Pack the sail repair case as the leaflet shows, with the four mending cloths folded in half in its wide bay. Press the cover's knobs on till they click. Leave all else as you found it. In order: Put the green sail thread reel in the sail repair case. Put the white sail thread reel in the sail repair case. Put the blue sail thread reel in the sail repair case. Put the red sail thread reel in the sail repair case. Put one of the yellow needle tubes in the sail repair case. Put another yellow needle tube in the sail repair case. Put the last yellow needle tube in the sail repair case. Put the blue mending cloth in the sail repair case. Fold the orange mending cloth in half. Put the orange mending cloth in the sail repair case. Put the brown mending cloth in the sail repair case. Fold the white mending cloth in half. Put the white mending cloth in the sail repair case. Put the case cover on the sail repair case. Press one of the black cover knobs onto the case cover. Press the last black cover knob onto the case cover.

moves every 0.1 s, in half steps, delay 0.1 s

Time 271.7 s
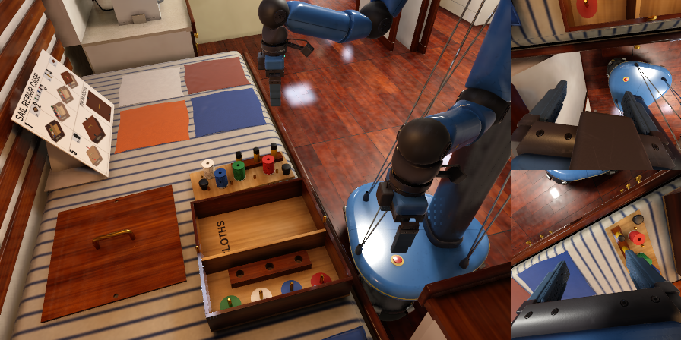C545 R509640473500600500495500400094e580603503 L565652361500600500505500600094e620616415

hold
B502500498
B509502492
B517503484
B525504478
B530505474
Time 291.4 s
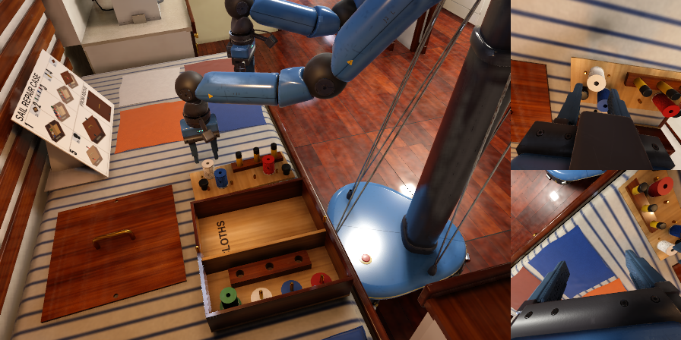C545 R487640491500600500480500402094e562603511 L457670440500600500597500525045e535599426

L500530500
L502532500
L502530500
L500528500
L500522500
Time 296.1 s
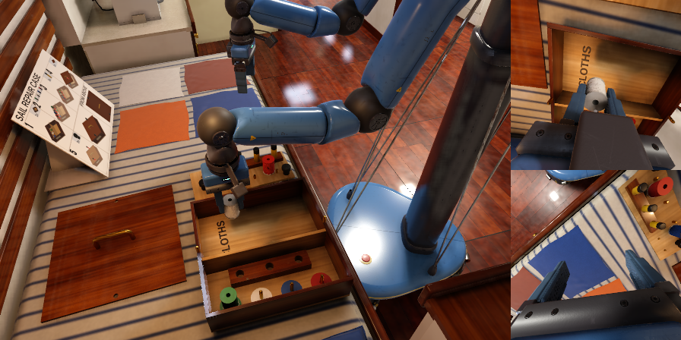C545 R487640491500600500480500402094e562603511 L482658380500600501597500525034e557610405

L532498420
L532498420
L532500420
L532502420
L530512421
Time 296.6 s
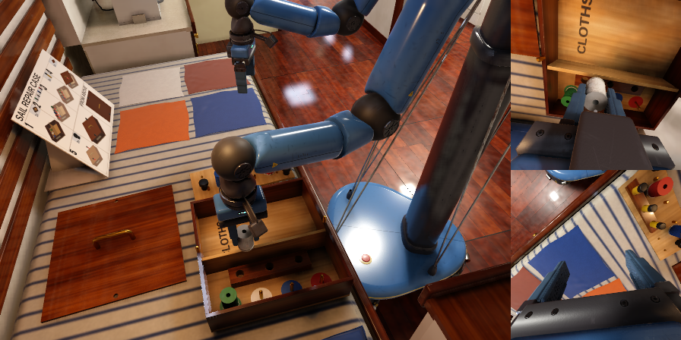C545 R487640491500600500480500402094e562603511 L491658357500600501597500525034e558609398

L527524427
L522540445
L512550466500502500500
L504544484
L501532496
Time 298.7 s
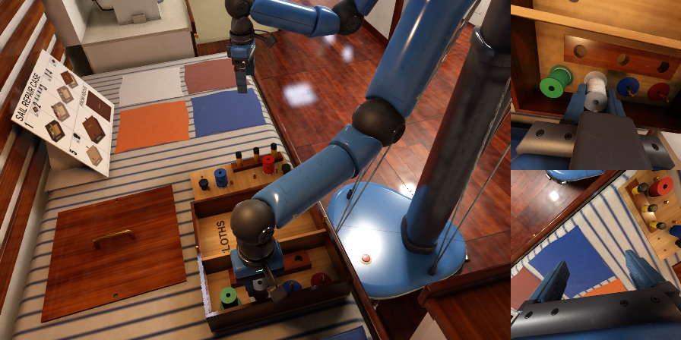C545 R487640491500600500480500402094e562603511 L496677342500600501597500524034e558608392

L500510500
L500510500
L502510500
L502510500
L500508500
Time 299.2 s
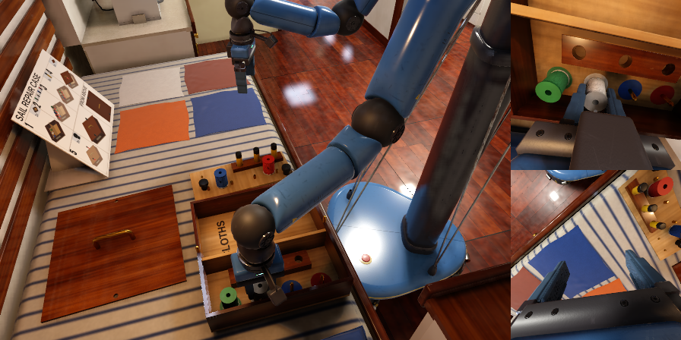C545 R487640491500600500480500402094e562603511 L496680342500600501597500524034e557607392

L500504500
hold
hold
L500500500500500500511
hold
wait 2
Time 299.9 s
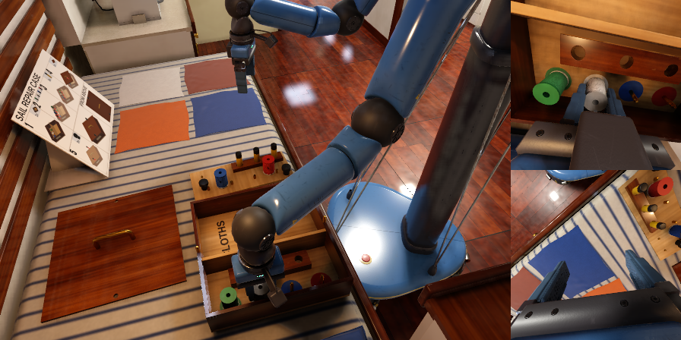C545 R487640491500600500480500402094e562603511 L496681342500600501597500524045e557607392

hold
hold
L500488500
L500470500
L499448504
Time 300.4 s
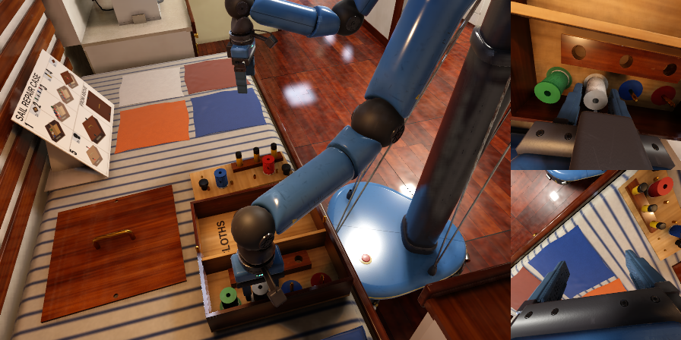C545 R487640491500600500480500402094e562603511 L496678342500600501597500524045e557607392

L498428509
L490428527
L478448555
L472472577500500500500
L470490586
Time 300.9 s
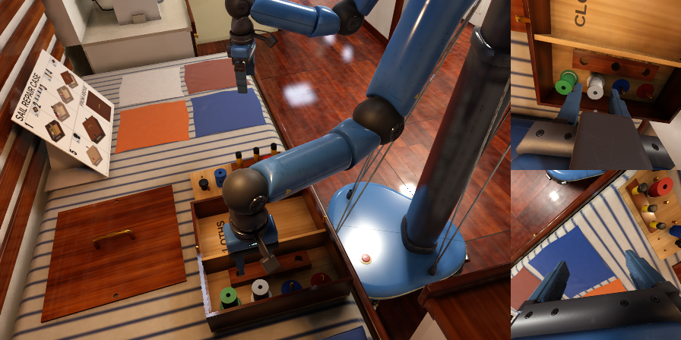C545 R487640491500600500480500402094e562603511 L492663353500600500597500524045e559609398

L470498588
L472500587
L472500585
L472500585
L472500587
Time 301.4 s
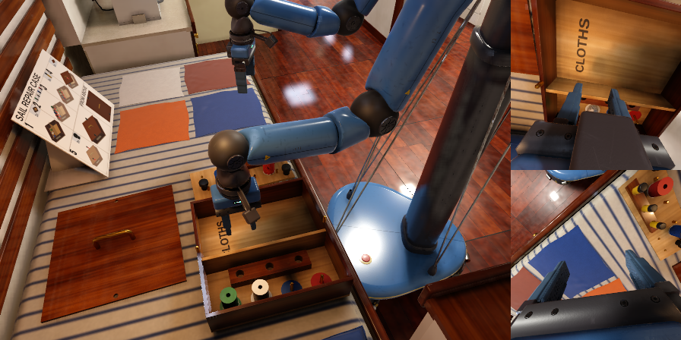C545 R487640491500600500480500402094e562603511 L484663377500600500597500524045e559611406

L472500587
L472500587
L472500587
L472502587
L472502585
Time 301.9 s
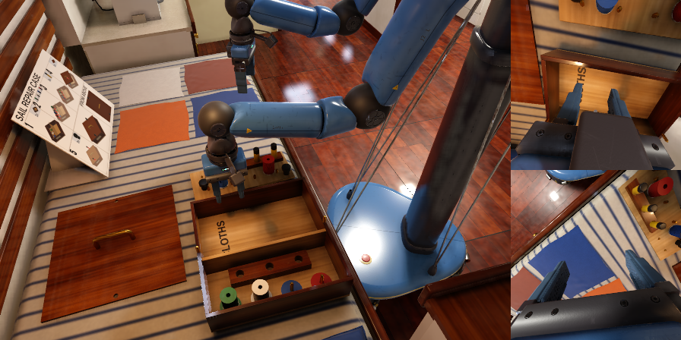C545 R487640491500600500480500402094e562603511 L476663401500600500597500524045e556610413

L472502585
L472504587
L477512582
L478518571500500500500
L483520558
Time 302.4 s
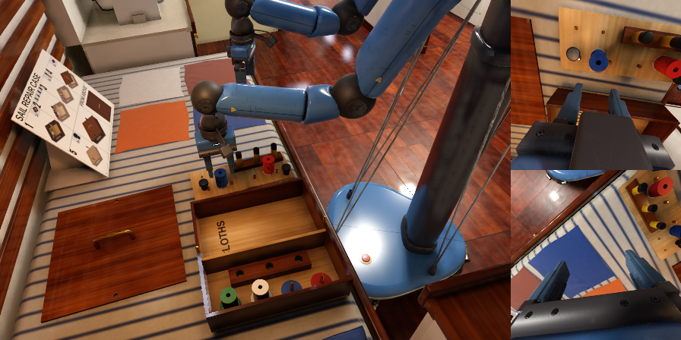C545 R487640491500600500480500402094e562603511 L470666424500600500597500524045e549608419

L487516540
L494516524
L496522509
L500528502
L500532500
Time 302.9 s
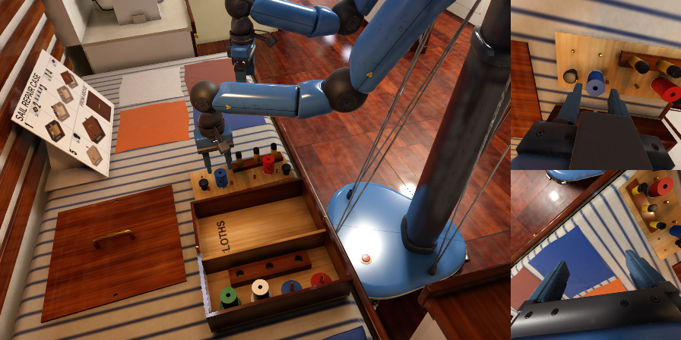C545 R487640491500600500480500402094e562603511 L468672430500600500597500524045e547607421

L500532500
L500530498
L501524498
L502518500
L500510500
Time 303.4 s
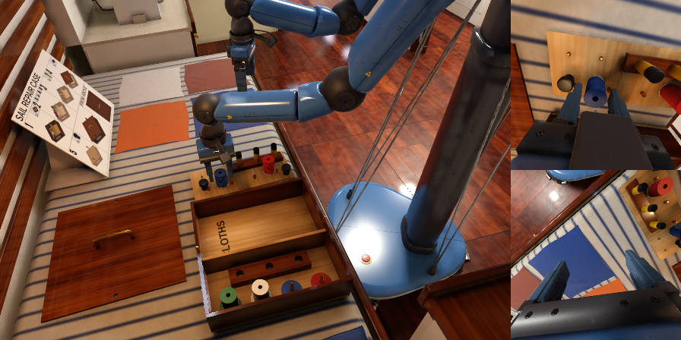C545 R487640491500600500480500402094e562603511 L468680430500600500597500524045e546606421

L500504500
hold
hold
L500498500500500500496
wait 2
L502500501500500500496
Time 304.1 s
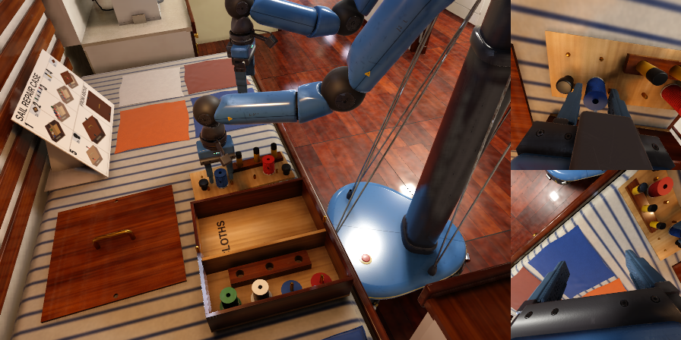C545 R487640491500600500480500402094e562603511 L467680430500600500597500524041e546606422

hold
L500500500500500500496
hold
L500500500500500500496
hold
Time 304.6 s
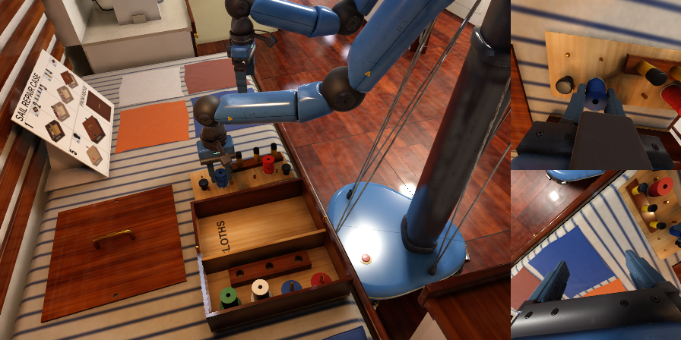C545 R487640491500600500480500402094e562603511 L468680430500600500597500524034e546606422

hold
hold
L500500500500500500496
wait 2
L502480500
L502460500
L500438498
L502422493
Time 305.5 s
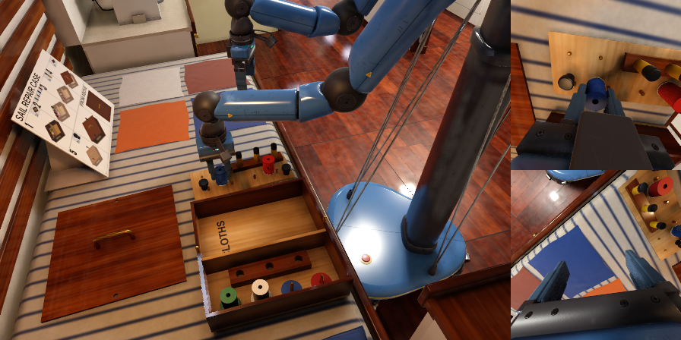C545 R487640491500600500480500402094e562603511 L468675430500600500597500524033e547607421

L513424476
L524438455
L532460437
L538478427
L541492426
